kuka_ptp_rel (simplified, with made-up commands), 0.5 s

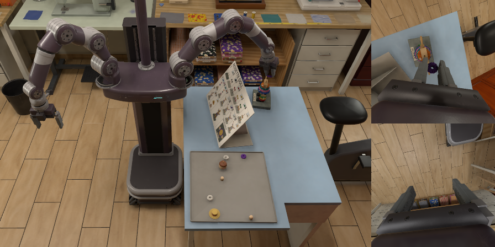R joints 43 13 27 102 0 38 -43, 322 -432 249, 0 0 -100, 0 100 0, 94. L joints 105 36 16 83 -7 26 -129, -88 698 229, -14 30 -94, 51 84 19, 28. Torso joints 805. Base. Camera 1305 184 1374, -66 2 -75, 1 100 1

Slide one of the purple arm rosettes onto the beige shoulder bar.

R: PTP_REL {A1 -0.02, A2 0.06, A3 -0.01, A4 -0.05, A5 -0.01, A6 0.02, A7 0.02}
L: PTP_REL {A1 11.37, A2 15.62, A3 -6.46, A4 -17.58, A5 10.31, A6 14.33, A7 -11.05}
L: GRIP(18.3)
